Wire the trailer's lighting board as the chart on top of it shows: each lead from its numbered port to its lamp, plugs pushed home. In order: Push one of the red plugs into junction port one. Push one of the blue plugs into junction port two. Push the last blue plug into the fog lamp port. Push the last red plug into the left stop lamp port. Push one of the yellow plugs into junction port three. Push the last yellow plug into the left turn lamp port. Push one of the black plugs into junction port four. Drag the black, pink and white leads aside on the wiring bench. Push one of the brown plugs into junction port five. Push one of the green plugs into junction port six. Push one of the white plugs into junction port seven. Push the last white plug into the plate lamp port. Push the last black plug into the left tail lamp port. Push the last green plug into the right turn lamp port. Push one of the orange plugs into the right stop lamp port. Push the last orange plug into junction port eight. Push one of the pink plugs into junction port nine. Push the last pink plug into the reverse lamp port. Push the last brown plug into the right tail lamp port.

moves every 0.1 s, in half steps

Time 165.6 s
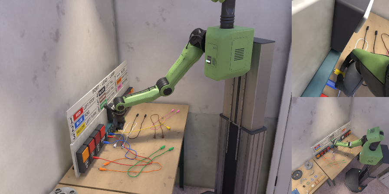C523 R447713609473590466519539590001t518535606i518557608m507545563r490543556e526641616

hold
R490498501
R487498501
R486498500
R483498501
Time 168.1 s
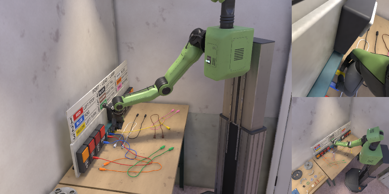C523 R445711610472590467519539590004t516534605i518560609m507545563r490543556e525640616

R529456514507500497500t500494501i499508499m500499505r500498504
R541440521510498499500t501495501i499506500m500498507r500499505
R554442531511486509500i499503500m500499508r500499505
R563458539513470517500m500500506r500499506
R566482541514454523500m500500505r500499505
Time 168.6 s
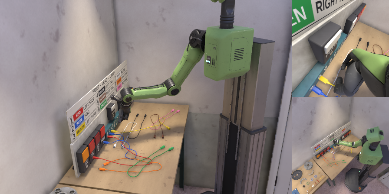C523 R457698617470591472507531595013t517527606i517567608m507544571r490541562e540647630

R565502543514442527500r500499504
R564512540515436526500
R564516538515434521500
R564518533513432517500
R564518530513432513500
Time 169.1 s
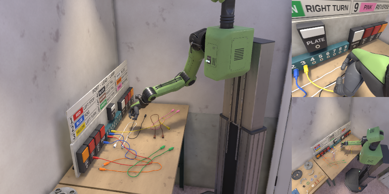C523 R474701628470589466446514583012t517527606i517567608m507543574r490540566e567640659

R564514530512436510500
R560512528512440507500
R552512523510448504500
R542510517506460501500
R524504508502478501500
